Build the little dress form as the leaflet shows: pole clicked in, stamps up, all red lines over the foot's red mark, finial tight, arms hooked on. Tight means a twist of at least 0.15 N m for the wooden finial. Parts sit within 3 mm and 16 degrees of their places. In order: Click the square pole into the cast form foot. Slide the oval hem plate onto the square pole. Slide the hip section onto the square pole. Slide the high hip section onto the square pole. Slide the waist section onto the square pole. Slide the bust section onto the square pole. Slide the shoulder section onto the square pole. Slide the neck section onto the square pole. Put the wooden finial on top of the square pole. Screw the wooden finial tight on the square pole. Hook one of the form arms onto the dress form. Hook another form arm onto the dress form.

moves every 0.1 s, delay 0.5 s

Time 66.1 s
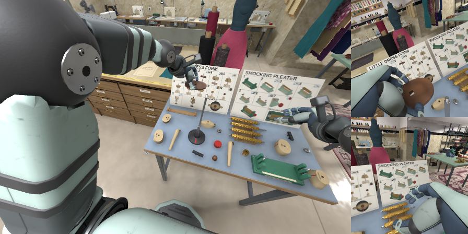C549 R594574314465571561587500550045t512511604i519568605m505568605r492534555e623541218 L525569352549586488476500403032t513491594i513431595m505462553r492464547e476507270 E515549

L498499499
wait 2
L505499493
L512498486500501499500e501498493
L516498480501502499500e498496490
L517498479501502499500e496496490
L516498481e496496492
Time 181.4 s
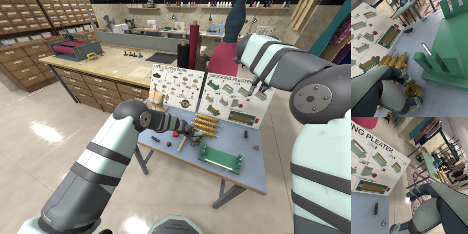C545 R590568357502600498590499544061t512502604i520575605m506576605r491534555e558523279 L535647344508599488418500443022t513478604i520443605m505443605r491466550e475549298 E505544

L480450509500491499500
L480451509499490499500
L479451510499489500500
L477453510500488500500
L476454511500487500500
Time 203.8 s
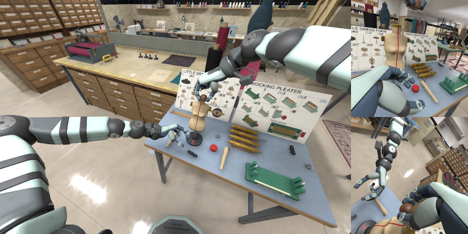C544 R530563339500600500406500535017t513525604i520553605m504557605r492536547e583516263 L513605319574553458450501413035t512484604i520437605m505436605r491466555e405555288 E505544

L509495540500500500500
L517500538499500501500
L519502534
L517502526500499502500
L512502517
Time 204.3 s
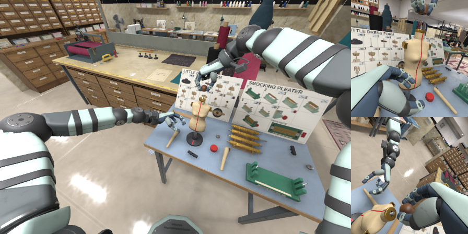C545 R533564354500600499406500534017t513525604i520553605m504557605r492536547e576523276 L509604339574552458449503414035t512484604i520437605m505436605r491466555e409557291 E505544

L506500507500499501500
hold
hold
hold
hold
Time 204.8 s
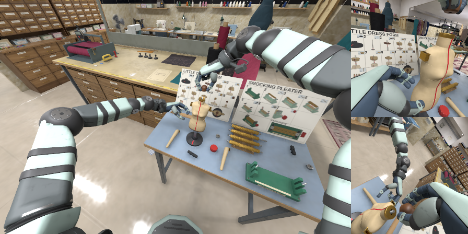C545 R533564354500600500406500534017t513525604i520553605m504557605r492536547e575524276 L517605357573553457449501414035t512484604i520437605m505436605r491466555e426560301 E505544

R500500499
Lt500501501i500498501
Lt500507501i499492502m500496501r500501504
Lt500515501i498486501m499488502r500499521
Lt500521499i498480499m499480501r498477542
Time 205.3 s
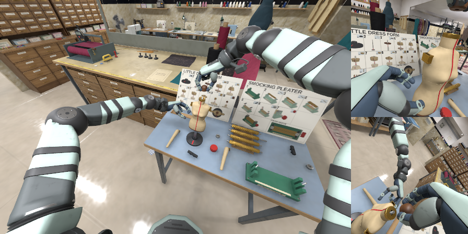C545 R533564355500600500406500534017t513525604i520553605m504557605r492536547e576524276 L518605358573553458450500414035t512484604i520437605m505436605r491466555e427561302 E505544

Lt501520498i498482497m498479499r498454542
Lr498447524
Lr500468505
Li500499500r500483498
hold
R500503497 L500499500498501499500t500499500i500503501m500501500r500499499
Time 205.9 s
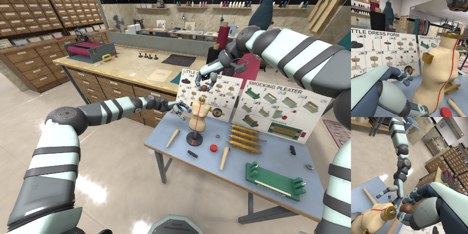C545 R533564355500600500406500534017t513525604i520553605m504557605r492536547e576524276 L517605358573553458450500413062t512498605i519422607m505425607r491465579e427561302 E505544

R500509494500499499500 L498499501494503499500t500494502i500506502m500502501
R500512493 L504503501t500497501i500502501m500502500
R500512494500499500500 L517509501501500500500m500502500
R501508496 L526517496504499500500
L528523489504498501500
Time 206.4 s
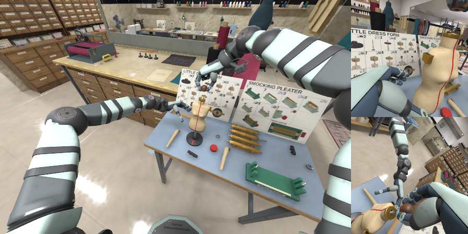C545 R533564355500600500406500534017t513525604i520553605m504557605r492536547e576524276 L517605358573553458450500413081t513511603i518410604m503411605r489411602e427561302 E505544

R500500499 L525525485
L521520485
L516515488
L513510490
L509506493
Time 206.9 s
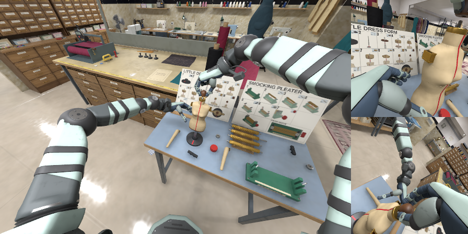C545 R533569353500600500406500533017t513525604i520553605m504557605r492536547e578524275 L524610358573552455448499414081t513507604i518414605m503413605r489413602e433565304 E505544

hold
hold
hold
hold
hold
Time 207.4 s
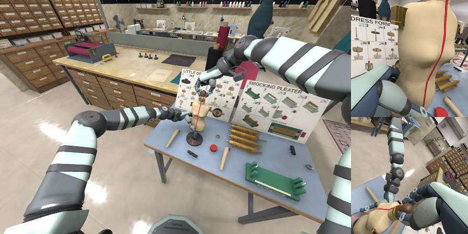C545 R533569353500600500406500533017t513525604i520553605m504557605r492536547e577524275 L534619353573553457449499414081t513507604i518414605m503413605r489413602e437568306 E505544

R500500498
R500502498
R500503498
R500503498
R500502499
R500503499
R500504498
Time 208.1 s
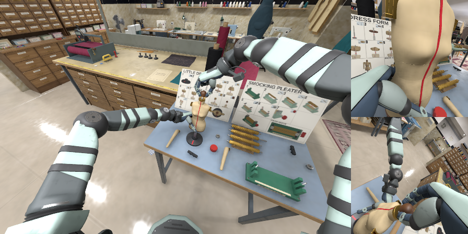C545 R533570353500600500406500533017t513525604i520553605m504557605r492536547e577524275 L534619352573553457449500414081t513507604i518414605m503413605r489413602e437568306 E505544

R500504498
R500503498
R500502498
R500501498
hold
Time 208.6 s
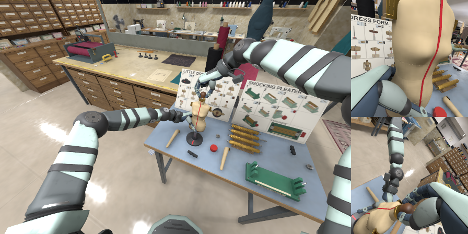C545 R533571353500600500406500533017t513525604i520553605m504557605r492536547e578524276 L534619352573553457449500414081t513507604i518414605m503413605r489413602e437568306 E505544

hold
Lt500496500i500502500m500504500r500504500
Lt500492500i500505500m500507500r500508500
Lt499490500i500508500m500510500r500510500
Lt499490500i500503499m500511500r500511500
Lt500490500i500492498m500511500r500507500
Lt500494500m500505500r500505500
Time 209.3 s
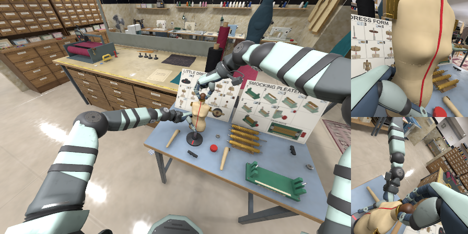C545 R533572353500600500406500533017t512525604i520553605m504557605r492536547e578524276 L534619352573553457449500414081t513507604i518414605m503414605r489414602e437568306 E505544

Lt500499500i500497500m500499500r500501500
Lt500493500i500508501m500501500r500501500
Lt500487499i500511501m500504499r500502500
Lt501485499i500510501m500505500
Lr500503500
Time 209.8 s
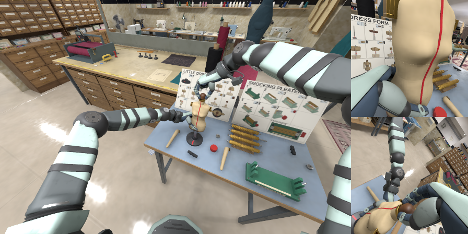C545 R533572353500600500406500533017t512525604i520553605m504557605r492536547e578524276 L534619352573553457449500414060t513494605i518416606m503427605r489427602e437568306 E505544

Lt500486499i500504500m500507500
Lm500508499
hold
hold
hold
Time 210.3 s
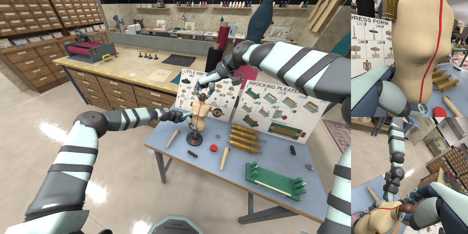C545 R533572353500600500406500533017t512525604i520553605m504557605r492536547e578524276 L534619352573553457449500414054t513492604i517425607m503426605r489427602e437568306 E505544

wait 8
Rt501509498i499500500m500490496
Rt501500501i499508502m500490492r500500501
Rt500484503i498521503m500482480r500499503
Rt499470500i496530500m500480467r500499504
R501499498t499473498i496526497m501485467r500497506 L499500499500500500500
Rt500481497i495516496m501492476r500498506
Rt501490498m501495481 Lt497486498m500507499r501503500
Rm501496481
R499495496500500500500m501498491
Rt500499500m500500496
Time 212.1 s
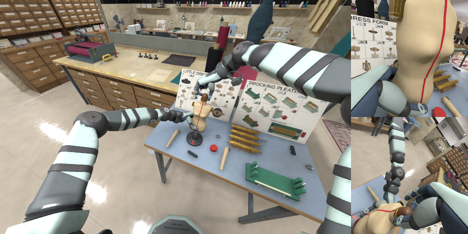C545 R532573353500600499406500533037t513509607i517573608m504545590r492536549e578524276 L535619352573553457449500414054t514492605i518425606m503426605r489428602e438568306 E505544

Rm500500499
Lt501488499
hold
hold
hold
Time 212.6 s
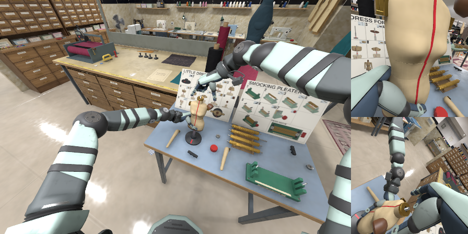C545 R533572352500600500406500533060t513490603i513589604m505536563r492534555e579524276 L534619353573553457450500414052t511490604i518426606m503426605r489427602e437568306 E505544

hold
Lt502488499m501508499
hold
R500499498
hold
